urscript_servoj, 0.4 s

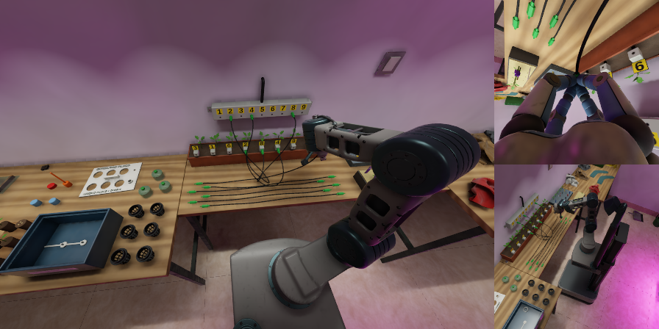R joints 74 -91 3 123 43 32 -5, 490 -250 200, 37 -49 -79, 90 -2 43, 0, tips 0 -12 159, 14 0 160, 0 7 158, -8 0 158. Torso joints 538. Base. Head -8 50. Camera 16 152 726, 64 -9 -77, -14 -99 0
servoj([1.2875, -1.5963, 0.0454, 2.1389, 0.7572, 0.5581, -0.0922])
rq_move(254)
set_thumb([0.000, -0.012, 0.159])
set_index([0.014, 0.000, 0.160])
set_middle([0.000, 0.007, 0.158])
set_ring([-0.008, 0.000, 0.158])
set_torso([0.538])
set_base([0.000, 0.000, 0.0000])
set_head([-0.1405, 0.8717])

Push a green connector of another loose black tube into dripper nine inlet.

servoj([1.3550, -1.6130, -0.0697, 2.2136, 0.5567, 0.4760, -0.3007])
rq_move(255)
set_thumb([0.000, 0.017, 0.139])
set_index([-0.028, 0.000, 0.128])
set_middle([0.000, -0.029, 0.128])
set_ring([0.030, 0.000, 0.128])
set_base([0.000, 0.000, 0.0001])
